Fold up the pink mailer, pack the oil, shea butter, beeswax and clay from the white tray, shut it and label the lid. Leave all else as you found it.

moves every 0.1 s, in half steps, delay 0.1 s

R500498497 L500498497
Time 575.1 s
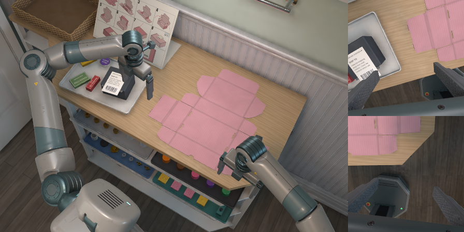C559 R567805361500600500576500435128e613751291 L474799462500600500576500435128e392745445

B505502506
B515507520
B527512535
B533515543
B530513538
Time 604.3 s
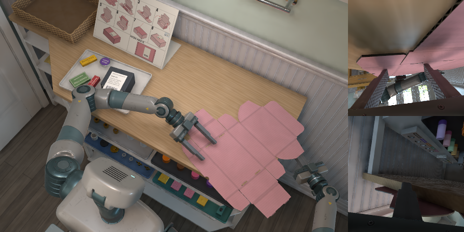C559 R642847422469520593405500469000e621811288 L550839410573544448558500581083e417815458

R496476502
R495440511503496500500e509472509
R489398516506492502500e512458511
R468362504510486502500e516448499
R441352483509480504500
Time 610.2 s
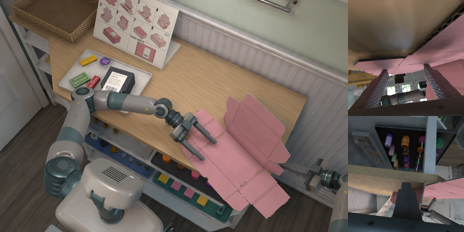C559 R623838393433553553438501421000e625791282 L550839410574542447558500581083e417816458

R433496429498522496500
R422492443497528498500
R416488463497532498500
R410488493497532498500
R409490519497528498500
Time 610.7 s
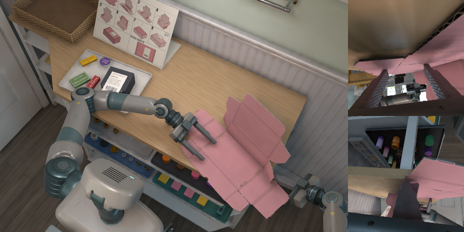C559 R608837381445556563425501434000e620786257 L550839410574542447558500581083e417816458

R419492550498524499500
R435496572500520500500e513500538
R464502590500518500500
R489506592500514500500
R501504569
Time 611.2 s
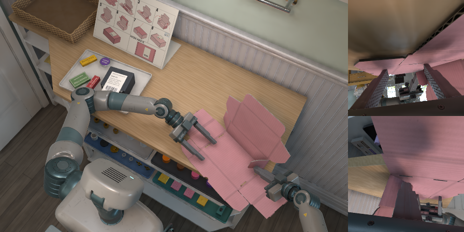C559 R595836393457557570415501447000e622786264 L550839410574542447558500581083e417816458

hold
hold
R501498496
R500488451501494498500
R507474402501486496500
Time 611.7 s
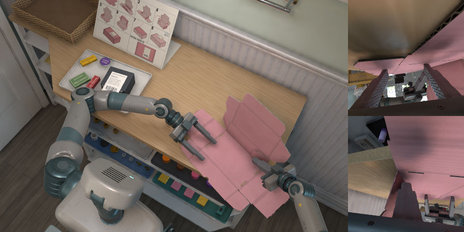C559 R596837399459557571414501449000e622787266 L550839410574542447558500581083e417816458

R531464368500476483500
R549458366500466468500 L493520495
R534452402498458454500 L492494497
R506444443493452447500 L489464495506502509460
R476438478490450442500 L489446480516500523460
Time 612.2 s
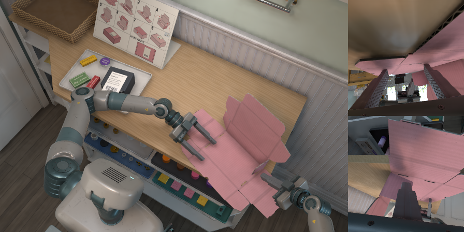C559 R602829376457565562427515433000e618782251 L550839410573544447558500581078e417815458

R462434495486450439510 L486434464527496538460
R457436502486450439507 L484448443535490548460
R458440507486450439515e527462602 L483464430533482547460
R464458521485446441500 L484486408524472536500e604418497
R466480538487442442538 L485506389513462524500e609480483
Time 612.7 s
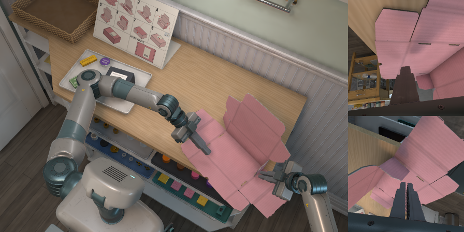C559 R595817376470586542467532411023e623776268 L548829400560570462554500584000e433787463

R470496550484440445500 L486526373506458512500e620522471
R474506555486438446522 L490538371503458507500e632540461
R476506556485438448500 L499560380500468503500e621564455
R476506556485438448522 L507586395e601586449
R474504558485438448500 L527608423e571600450
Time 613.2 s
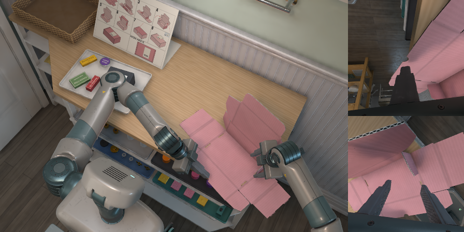C559 R589816386492597524520525405084e625768296 L546836375561577481530500595000e458796455

R476506559486438446510 L548616453e549598454
R482524553489446453500 L548590477e527572468
R487550542491458464500 L531552490
R495590531494474477500
R502620518
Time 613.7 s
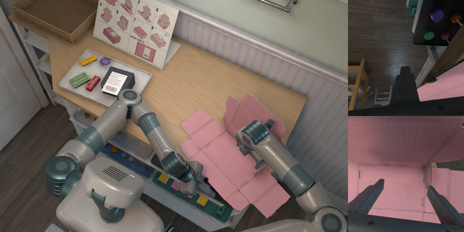C559 R586822397517597516560503420102e622767318 L554855367561577482528500596000e465809449

R503606509
R502564504
hold
hold
hold
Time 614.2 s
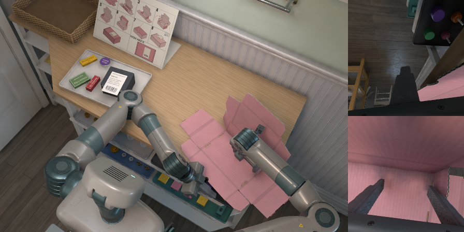C559 R587838399519597516562500422102e622774319 L554855367561577482528500596000e465810449

hold
hold
hold
R497496498
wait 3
R497514500
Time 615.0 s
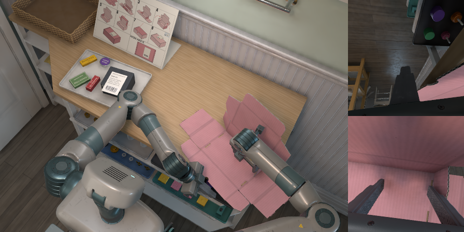C559 R587838399519597516562501422102e622774319 L554855367561577482528500596000e465810449

R496528502500498500500
R496542502
R496540502 L497494500
R494534501 L499470502
L501444506
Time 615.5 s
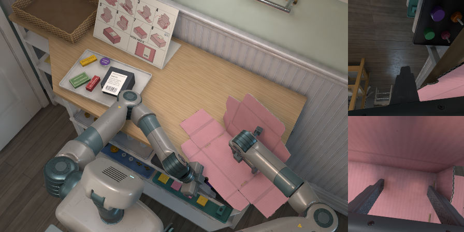C559 R587841399521596517563500422102e622776319 L554854367562577482528500596000e465809449

L505424511e507442515
L507420517e508430513
L513426534
L519434557
L512444584501502498500
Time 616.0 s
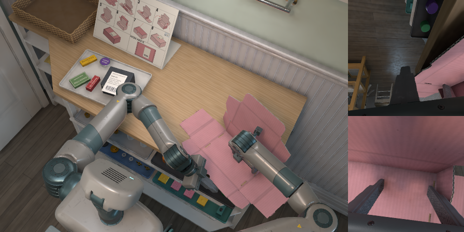C559 R587841400521596517562500422102e622777320 L555839370561577481529500596000e465796452

L502456609501506498500
L494466620501508498500
L493470622500510500500
L501474620500514500500e419470529
L515480618500516500500e436474521
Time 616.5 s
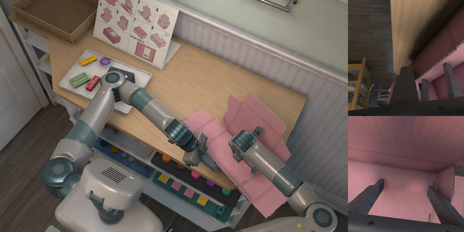C559 R587841400521596517562500421101e622777320 L555832392559577477536500593000e449789459

L532496605501514498500e466488510
L541510585501512498500
L534514553501508498500
L515506530500504497500
R495534497 L474476516498506489500
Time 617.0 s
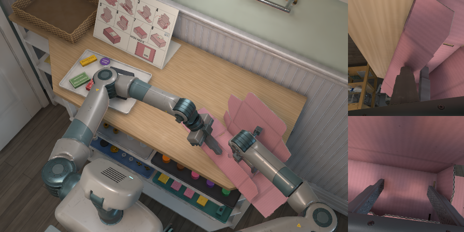C559 R587841400521596517561500421101e622777320 L560832405557577470545501589000e445789460

L433452512492510480500
L391456507488516475500
L368478501485518473500
L361506500483520471500
L365530506482520473500
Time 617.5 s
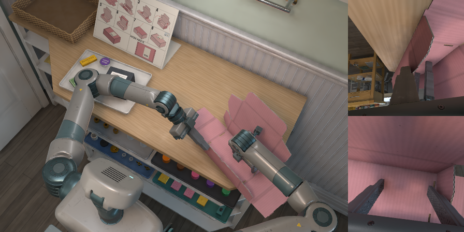C559 R587841400521596516561500421101e622777320 L540826407565564459554500584000e418796463

L379554520486516478500e335572468
L399568532489512485500e364560464
L436556529
L469532517
hold
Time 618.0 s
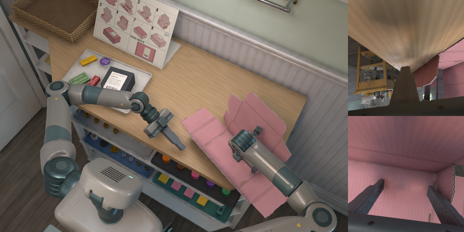C559 R587841400521596517561500421101e622777320 L522836412568553449560500580000e392807457

hold
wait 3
L503502500
L504502501
hold
L503500500
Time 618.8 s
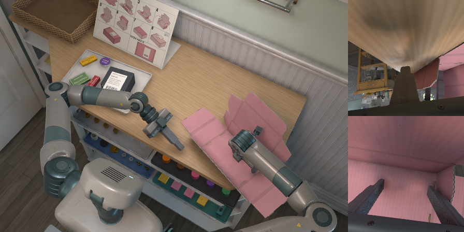C559 R587841400521596517561500421101e622777320 L522837412568553449560500580000e393807457

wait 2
R494480498498500503500
R492432497499506504496
R476400486501526513500
R457388467505548521492
R443404453505566528500e500452486
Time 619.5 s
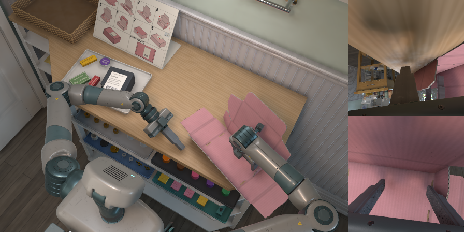C559 R585831399518597515555502417094e622771320 L522837412567553449560500580000e392807457

R441418452505572531496
R446442458507574532500
R454468465507574532495
R457488470505576531500
R462498474504576532496
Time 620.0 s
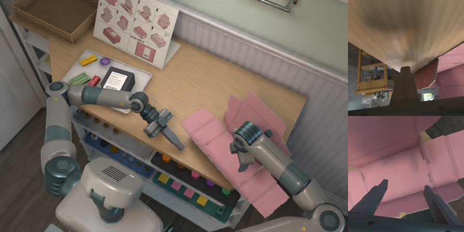C559 R574818391505599514505514401085e622766315 L522837412568553449560500580000e392807457

R464502475504574532500
R464502475506574533496e508510457
R466502476507574532500
R464500478507574532496
R464500478507574532500
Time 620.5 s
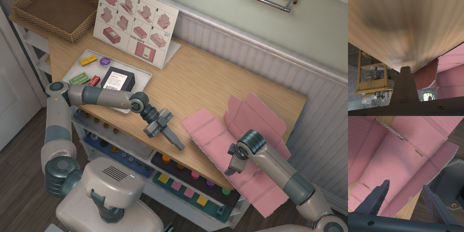C559 R567818386491598519450512414073e624768306 L522837412568553449560500580000e392807457

R468506480505570531500
R476530486504550522500
R489558492
R497578498
R502584501500502500467e503542495
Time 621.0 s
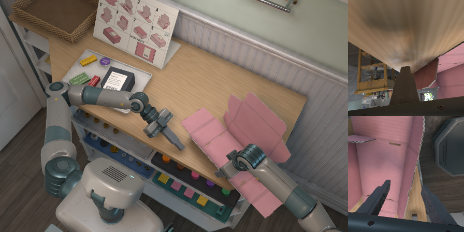C559 R562824383484595527420504440073e625774300 L522837412568553449560500580000e392807457

R511566508500500500500e502534497
R520546514500500500468e502522497
R518524513
R511510508501500498480
R503502502
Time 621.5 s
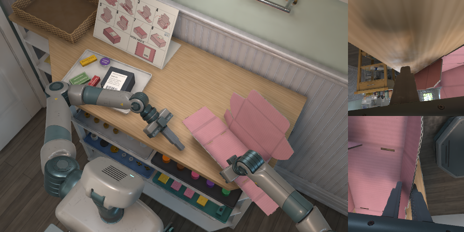C559 R565835386484595528420504440007e626778299 L522837412567553449560500580000e392807457

R498506499
R498512499
R498520499
hold
R500522497499500502500
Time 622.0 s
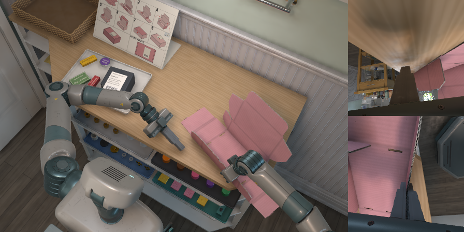C559 R565835385485595528420505440002e626778299 L522837412568553449560500580000e392807457

hold
hold
hold
L521500522500504500500
L542502544500508500500
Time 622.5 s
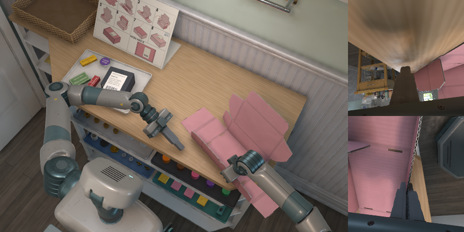C559 R565835385485595528420505440002e626778299 L522837412567553449561500580000e393807457

L559504563500510500500
L564504566502514501500
L567500561503520502500
L568498552505526503500
L575496535505530503500
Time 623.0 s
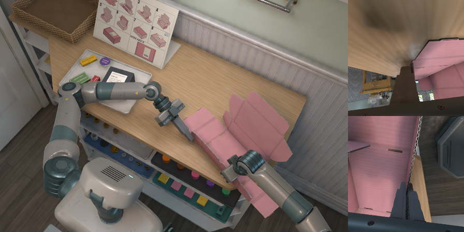C559 R565835385485595528420505440002e626778299 L535838425560554441570500571000e411809459

L581496517505530503500
L583496492505528503500
L581498468505524503500
L568498445503520502500
L551500426502518501500
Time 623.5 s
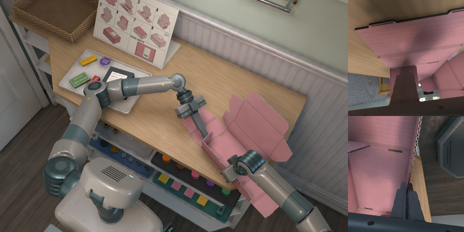C559 R565835385485595528420505440002e626778299 L551837423546557432583500556000e437808458

L525500415500516500500
L505500413500512500500
L494500435
hold
hold
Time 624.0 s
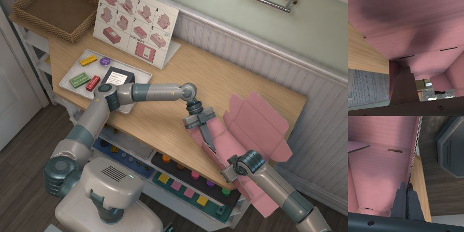C559 R565835385485595528420505440002e626778299 L554837409540557429587500549000e443809457

L500498507
L501492554500492500500e487486508
L502484609500478500500
L493480654500454500500
L488484672500438497500
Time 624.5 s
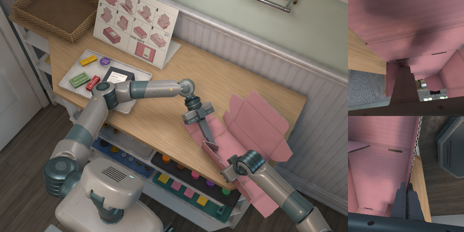C559 R565835385485595528420505440002e626778299 L554835422547557433582500558000e438806459

L501494674498442496500
L525502666496460495500
L558506650496480495500
L584510627496490495500
L608510573
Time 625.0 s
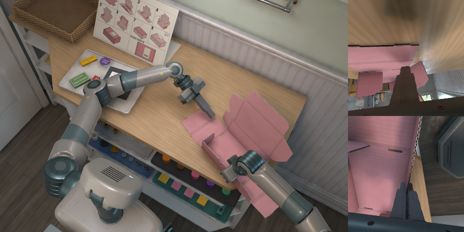C559 R565835385485595528420505440002e626779299 L560835456565554447563500578000e438806459

L618514519500496497500
L582512470
L529510445502498501500
L469504437503500502500
R498522499 L434498437503504502500
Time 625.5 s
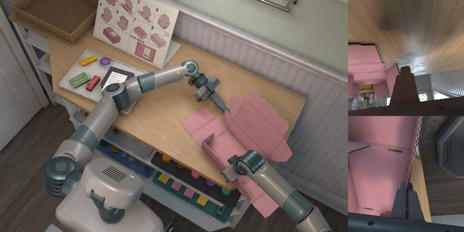C559 R565835385484595528420504440002e626778299 L572838454567554448561500579000e449806456

L428492428503506502500e414498523
L435488425504508505500e429490519
L456490440
L476492464
hold
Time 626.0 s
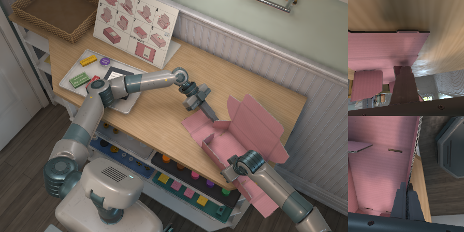C559 R565835385485595528420505440002e626779299 L561836441564556447564500577000e435805460

L498498496
hold
hold
L507496466500502500500
L516494435502504501500
L537494416502506501500
